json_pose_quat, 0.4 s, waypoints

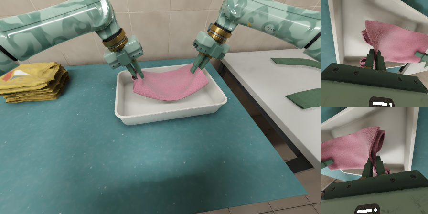R 639 -211 126, -1 37 -93, 3 -93 -37, 11. L 632 8 129, 2 -37 -93, 3 -93 37, 8. Base. Head -9 49. Camera 235 -12 399, 65 -10 -75, -15 -99 0
{"right": {"position": [0.639, -0.211, 0.126], "rotation": [0.191, -0.982, -0.013, 0.001], "gripper": 0.011}, "left": {"position": [0.632, 0.008, 0.129], "rotation": [0.190, 0.982, 0.016, 0.005], "gripper": 0.008}, "base": [0.000, 0.000, 0.000], "head": [-0.150, 0.851]}

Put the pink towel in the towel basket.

{"right": {"position": [0.639, -0.212, 0.083], "rotation": [0.168, -0.986, -0.013, -0.002], "gripper": 0.006}, "left": {"position": [0.632, 0.007, 0.085], "rotation": [0.167, 0.986, 0.018, 0.003], "gripper": 0.004}}
